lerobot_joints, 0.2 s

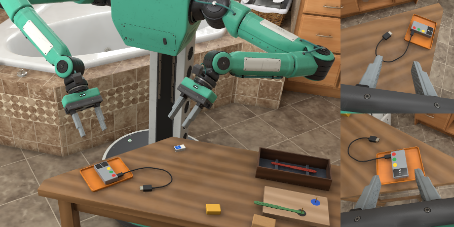R joints 103 21 -118 97 -115 21 43, 661 66 919, 42 61 -67, 82 -57 0, 58. L joints 41 74 -41 130 -121 57 32, 554 303 964, 67 -30 -68, -39 -92 1, 50. Torso joints 577. Camera 1556 671 1695, -77 -31 -55, -39 92 4
{"right_j1.pos": 102.6, "right_j2.pos": 20.9, "right_j3.pos": -118.3, "right_j4.pos": 97.3, "right_j5.pos": -114.7, "right_j6.pos": 21.5, "right_j7.pos": 43.1, "right_grip.pos": 53, "left_j1.pos": 41.1, "left_j2.pos": 74.3, "left_j3.pos": -41.0, "left_j4.pos": 130.3, "left_j5.pos": -121.0, "left_j6.pos": 56.7, "left_j7.pos": 32.3, "left_grip.pos": 45, "t1.pos": 577.3}

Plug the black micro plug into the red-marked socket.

{"right_j1.pos": 103.5, "right_j2.pos": 21.6, "right_j3.pos": -118.4, "right_j4.pos": 98.3, "right_j5.pos": -113.5, "right_j6.pos": 21.7, "right_j7.pos": 42.4, "right_grip.pos": 53, "left_j1.pos": 41.2, "left_j2.pos": 74.3, "left_j3.pos": -41.0, "left_j4.pos": 130.2, "left_j5.pos": -121.0, "left_j6.pos": 56.7, "left_j7.pos": 32.3, "left_grip.pos": 45, "t1.pos": 577.3}
